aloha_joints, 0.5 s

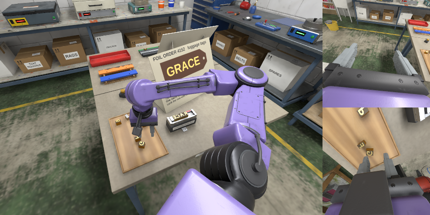R joints 118 81 65 134 -50 -108 133, 368 -284 965, -1 0 -100, -72 -69 1, 38. L joints 148 113 77 141 -68 -76 -149, 422 333 1236, 89 -29 -34, -35 -93 -12, 94. Torso joints 740. Base. Head -50 46. Camera 102 -62 1458, 45 -54 -71, -77 -64 0
[2.585, 1.979, 1.341, 2.458, -1.189, -1.331, -2.596, 1.00, 2.058, 1.415, 1.131, 2.334, -0.879, -1.890, 2.313, 0.41, 0.740, 0.000, 0.000, 0.000, -0.872, 0.794]

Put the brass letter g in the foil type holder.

[2.585, 1.981, 1.340, 2.457, -1.188, -1.330, -2.599, 1.00, 2.013, 1.297, 1.080, 2.318, -0.993, -1.732, 2.549, 0.41, 0.740, 0.000, 0.000, 0.000, -0.872, 0.794]
